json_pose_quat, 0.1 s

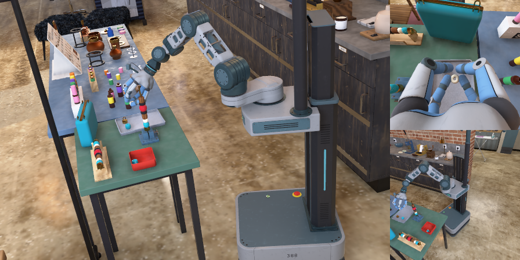R 700 -113 129, 66 24 -71, -22 -84 -50, 24, tips 0 -18 154, 15 0 153, 0 25 157, -25 0 157. Base. Camera 173 1872 1013, 10 -87 -47, -99 -5 -12
{"arm": {"position": [0.700, -0.113, 0.129], "rotation": [0.205, -0.903, 0.195, -0.323], "gripper": 0.024, "thumb": [0.000, -0.018, 0.154], "index": [0.015, 0.000, 0.153], "middle": [0.000, 0.025, 0.157], "ring": [-0.025, 0.000, 0.157]}, "base": [0.000, 0.000, 0.000]}

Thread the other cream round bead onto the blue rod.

{"arm": {"position": [0.686, -0.086, 0.178], "rotation": [0.203, -0.902, 0.202, -0.323], "gripper": 0.010, "index": [0.015, 0.000, 0.152], "middle": [0.000, 0.015, 0.152], "ring": [-0.015, 0.000, 0.152]}}
